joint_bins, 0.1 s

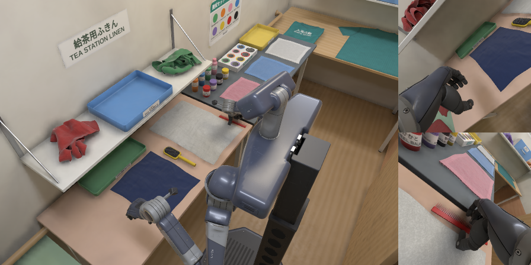R joints 87 58 -102 91 21 -88 104, 380 -515 1, 0 0 -100, 0 -100 0, 25, tips 16 19 106, 17 74 107, 6 44 74, -10 40 66, -21 39 60. L joints 105 55 -74 129 67 -85 3, 350 330 186, 0 0 -100, -98 17 0, 42, tips 15 -19 124, 21 -75 125, 4 -75 125, -12 -76 122, -28 -77 110. Torso joints 629. Base. Camera -138 729 1279, 36 -59 -72, -85 -52 0

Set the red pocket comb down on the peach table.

128 128 128 127 128 128 128 67 128 128 128 128 128 128 128 128 128 128 128 128 128 128 128 128 128 128 128 128 128 128 111 128 128 128 128 128 128 128 128 128 128 128 128 128 128 128 128 128 128 128
